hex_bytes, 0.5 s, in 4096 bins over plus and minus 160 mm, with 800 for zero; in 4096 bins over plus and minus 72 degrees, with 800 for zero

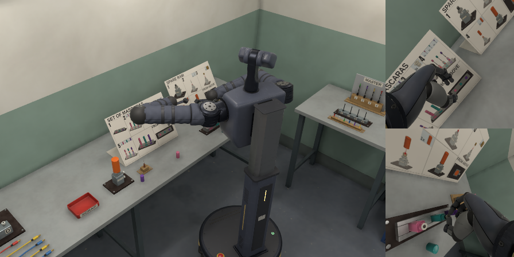R 154 1394 2084, 26 97 0, 1 0 100, 2, tips 17 34 106, 19 57 108, 7 44 67, -10 41 59, -22 41 53. L -151 1325 1889, 1 100 0, 45 0 -89, 31, tips 15 -24 125, 24 -70 125, 7 -70 125, -10 -41 66, -22 -39 60. Base. Camera 1494, 0 59 81, 100 0 0

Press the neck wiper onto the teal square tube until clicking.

81A7FF81E802808800FFF800800800800800800800800800800800800800800800800800800800800800ADF800800800800800800800800800800800800800800800800800800
